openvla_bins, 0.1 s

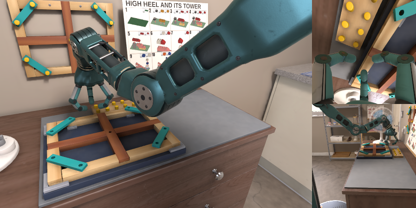R -222 13 682, -3 90 43, 37 41 -83, 42, tips 0 -30 137, 25 15 136, -25 15 137. Base. Camera 386, 3 -90 -44

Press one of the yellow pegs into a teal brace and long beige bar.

125 122 142 129 125 126 72 128 128 128 128 128 128 128 128 128 128 128 128
